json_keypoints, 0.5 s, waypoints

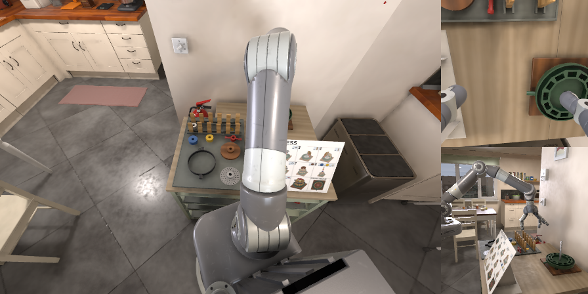R 604 -358 293, 8 -4 -100, 89 -45 9, 113, tips 0 -70 176, 30 123 158, 0 66 178, -30 125 157. Base. Camera 8 131 907, 55 -20 -81, -34 -94 0
{"arm": {"points": [595.0, -352.9, 413.0, 545.2, -327.5, 287.7, 663.1, -387.8, 299.1], "thumb": [0.0, -69.9, 176.3], "index": [30.3, 123.3, 158.3], "middle": [0.0, 66.3, 178.0], "ring": [-30.3, 124.6, 157.0]}, "base": [0.0, 0.0, 0.000]}

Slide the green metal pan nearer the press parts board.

{"arm": {"points": [613.4, -402.6, 377.0, 583.5, -381.9, 250.0, 674.0, -443.2, 266.8], "thumb": [0.0, -56.6, 176.0], "index": [30.3, 125.2, 157.1], "middle": [0.0, 53.8, 178.0], "ring": [-30.3, 124.1, 157.7]}, "base": [-0.1, 0.0, 0.000]}
